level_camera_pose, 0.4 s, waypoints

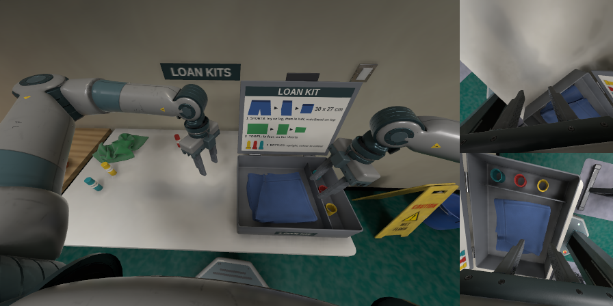R 299 464 255, -19 98 0, 2 0 -100, 58. L -80 463 340, 6 100 -2, 55 -2 84, 58. Base. Head 7 49. Camera 709, 0 75 66, 100 0 0
R575616314481598500502500400058 L480616335506600498555498584058 B500500500 E500500

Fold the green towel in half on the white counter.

R570613314484599499504500400058 L459613343500600500571500570058
